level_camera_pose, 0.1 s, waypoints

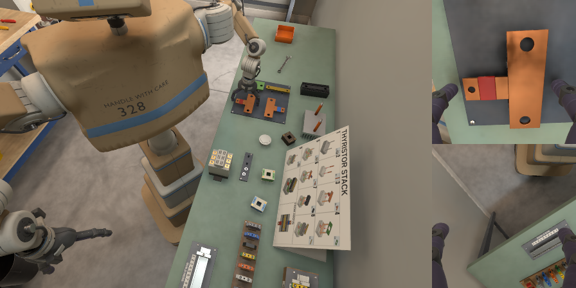R -348 628 66, 0 100 0, 82 0 57, 126, tips 0 -74 146, 0 74 147. L 146 897 799, 0 100 1, 96 0 -27, 112, tips 0 64 146, 0 -64 146. Base. Camera 918, 0 86 52, 100 1 0
R413657266500600500582500557126t500500500i500500500 L536724450500600501596500473112t500500500i500500500 B500500500

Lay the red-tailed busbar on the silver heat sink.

L537724450500600500596500472105t500494500i500505500 B500499500
